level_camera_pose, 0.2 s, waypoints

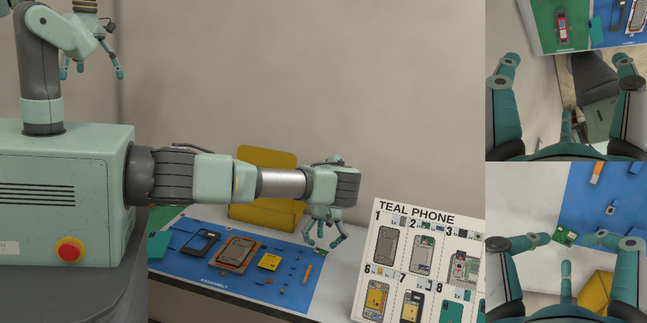R 287 633 1106, 0 100 0, -82 0 57, 52, tips 0 -35 138, 29 17 135, -29 17 135. L -398 171 1111, 0 100 0, 100 0 7, 142, tips 0 82 147, 71 -41 147, -71 -41 147. Base. Camera 666, 2 33 94, 100 -7 0
R572658526500600500418500557052t500500500i500500500m500500500 L401543528500600500600500507142t500500500i500500500m500500500 B500500500

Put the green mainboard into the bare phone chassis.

R572661527500600500418500557044t500497503i499500499m500500499
